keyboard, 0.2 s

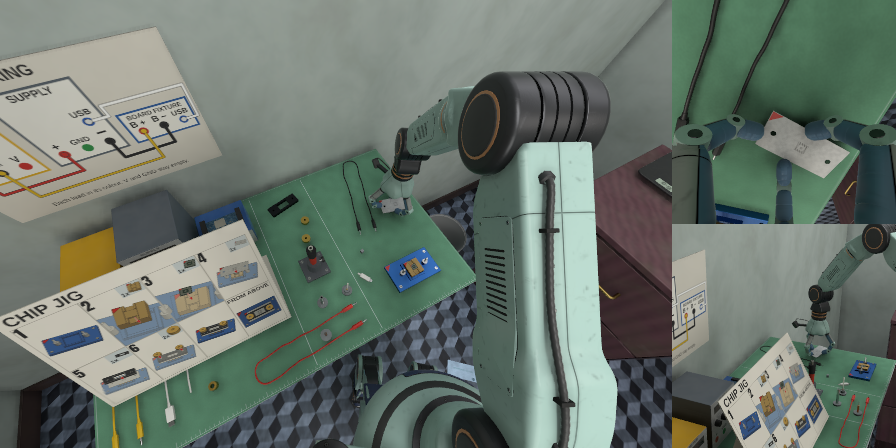R 167 699 464, -6 100 -2, 98 6 19, 48, tips 0 -32 132, 28 17 133, -28 16 133. Base. Camera 709, 0 87 49, 100 0 0

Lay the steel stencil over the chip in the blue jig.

> r3 x1
